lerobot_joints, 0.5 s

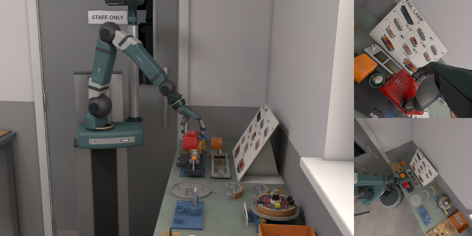R joints -60 4 132 6 -10, 278 393 146, 10 -4 -99, 38 93 0, 51, tips 16 12 124, 24 77 126, 6 77 126. Torso joints 644. Base. Camera 1921 -36 627, -95 21 -23, 21 98 1
{"j1.pos": -59.8, "j2.pos": 4.5, "j3.pos": 131.9, "j4.pos": 6.2, "j5.pos": -10.1, "grip.pos": 53, "thumb_x.pos": 15.7, "thumb_y.pos": 11.9, "thumb_z.pos": 124.3, "index_x.pos": 23.8, "index_y.pos": 77.5, "index_z.pos": 125.6, "middle_x.pos": 6.5, "middle_y.pos": 77.3, "middle_z.pos": 125.6, "t1.pos": 644.5, "forward.pos": 0.0, "left.pos": 0.0, "turn_left.pos": 0.0}

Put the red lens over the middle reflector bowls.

{"j1.pos": -59.7, "j2.pos": 4.4, "j3.pos": 132.0, "j4.pos": 6.2, "j5.pos": -10.2, "grip.pos": 38, "thumb_x.pos": 16.7, "thumb_y.pos": 33.1, "thumb_z.pos": 121.3, "index_x.pos": 22.7, "index_y.pos": 67.3, "index_z.pos": 124.3, "middle_x.pos": 6.2, "middle_y.pos": 66.1, "middle_z.pos": 123.1, "t1.pos": 644.5, "forward.pos": 0.2, "left.pos": 0.0, "turn_left.pos": 5.4}
